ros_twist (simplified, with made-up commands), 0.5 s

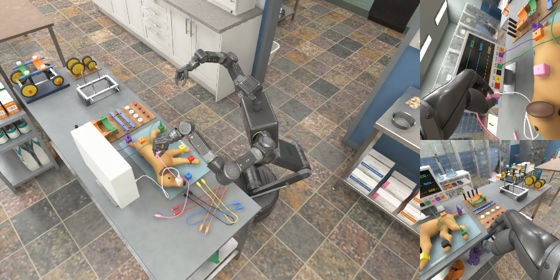R 502 -303 252, 23 63 -75, 94 -34 0, 9, tips 14 30 124, 15 64 126, 6 43 74, -10 40 66, -21 39 60. L 665 243 242, 33 39 -86, -92 32 -20, 0, tips 15 -36 124, 16 -58 125, 7 -45 63, -10 -42 56, -22 -42 51. Base. Camera 583 1178 1446, -13 -63 -76, -99 15 5

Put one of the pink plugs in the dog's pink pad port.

right_twist: {linear: {x: 0.000, y: -0.001, z: 0.000}, angular: {x: 0.00, y: 0.00, z: 0.00}}
right_gripper: {position: 0.009}
right_thumb: {thumb_x: 0.000, thumb_y: 0.000, thumb_z: 0.000}
right_index: {index_x: 0.000, index_y: 0.000, index_z: 0.000}
right_middle: {middle_x: 0.000, middle_y: 0.000, middle_z: 0.000}
right_ring: {ring_x: 0.000, ring_y: 0.000, ring_z: 0.000}
right_little: {little_x: 0.000, little_y: 0.000, little_z: 0.000}
left_twist: {linear: {x: 0.005, y: -0.166, z: -0.047}, angular: {x: 0.58, y: 0.04, z: -0.36}}
left_gripper: {position: 0.000}
left_thumb: {thumb_x: 0.000, thumb_y: 0.000, thumb_z: 0.000}
left_index: {index_x: 0.000, index_y: 0.000, index_z: 0.000}
left_middle: {middle_x: 0.000, middle_y: 0.000, middle_z: 0.000}
left_ring: {ring_x: 0.000, ring_y: 0.000, ring_z: 0.000}
left_little: {little_x: 0.000, little_y: 0.000, little_z: 0.000}
cmd_vel: {linear: {x: 0.000, y: 0.000}, angular: {z: 0.000}}
